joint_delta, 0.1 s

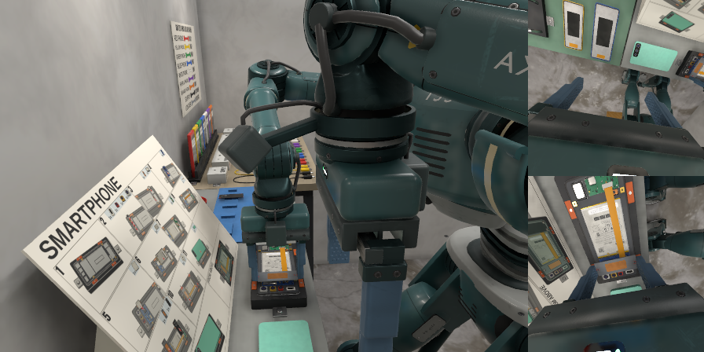R joints 98 11 -107 106 -86 73 3, 357 21 865, -1 0 -100, -100 0 1, 69. L joints 140 79 -112 129 114 -105 52, 301 315 1051, 0 0 -100, 0 -100 0, 110. Torso joints 344. Base. Camera 368 562 1248, 1 -94 -35, -100 1 -5

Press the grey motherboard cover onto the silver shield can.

R500501499500499500499492 B500500500
